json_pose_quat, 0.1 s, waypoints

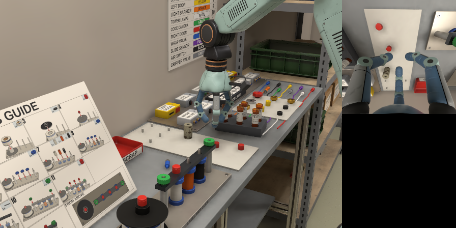R 416 -148 110, -1 2 -100, 48 88 1, 33, tips 0 -25 146, 21 12 147, -21 12 146. Base. Camera -57 858 543, 49 -80 -35, -85 -52 0
{"arm": {"position": [0.416, -0.148, 0.110], "rotation": [0.006, -0.250, -0.968, -0.008], "gripper": 0.033, "thumb": [0.000, -0.025, 0.146], "index": [0.021, 0.012, 0.147], "middle": [-0.021, 0.012, 0.146]}, "base": [0.000, 0.000, 0.000]}

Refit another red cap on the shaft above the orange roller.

{"arm": {"position": [0.420, -0.167, 0.090], "rotation": [0.002, -0.255, -0.967, -0.006], "middle": [-0.022, 0.013, 0.146]}}
